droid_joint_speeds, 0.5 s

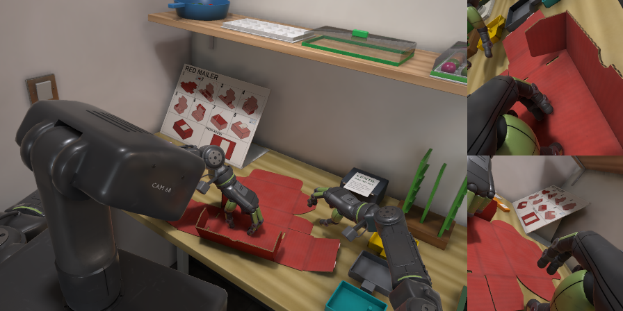R joints 67 39 -63 57 132 -45 -71, 668 -178 69, 32 47 -82, 46 68 57, 41, tips 16 19 124, 24 76 125, 6 76 125, -10 40 66, -21 39 60. L joints 85 18 -92 61 115 -58 -51, 570 12 17, 0 1 -100, -10 100 1, 38, tips 15 -21 124, 24 -74 125, 6 -74 125, -10 -40 66, -21 -39 60. Torso joints 412. Base. Camera -199 -249 715, 81 31 -50, 39 -92 6

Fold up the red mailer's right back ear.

[0.01, -0.06, 0.00, -0.07, -0.01, -0.01, -0.02, 0.57, 0.000, 0.000, 0.000, 0.000, 0.000, 0.000, 0.000, 0.000, 0.000, 0.000, 0.000, 0.000, 0.000, 0.000, 0.000, 0.00, 0.01, 0.00, 0.01, 0.00, 0.00, 0.00, 0.99, 0.003, -0.047, -0.011, -0.004, 0.056, -0.006, -0.002, 0.019, -0.008, 0.000, 0.000, -0.009, 0.001, -0.001, -0.008, 0.000, 0.000, 0.000, -0.002]
